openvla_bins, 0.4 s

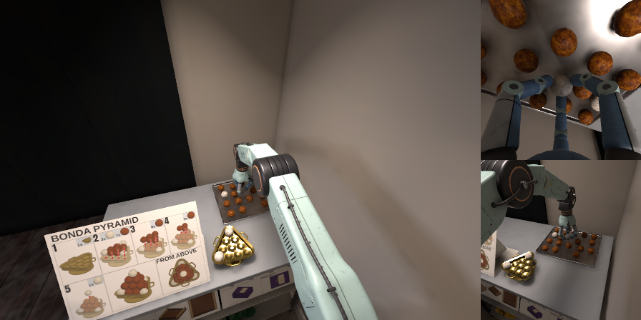R 7 155 969, -1 77 64, -97 15 -20, 30, tips 0 -23 146, 21 12 146, -19 12 147. Base. Camera 739, 0 -81 -59

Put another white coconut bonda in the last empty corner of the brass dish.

131 139 70 126 130 130 27 128 128 128 128 128 128 128 128 128 128 128 128
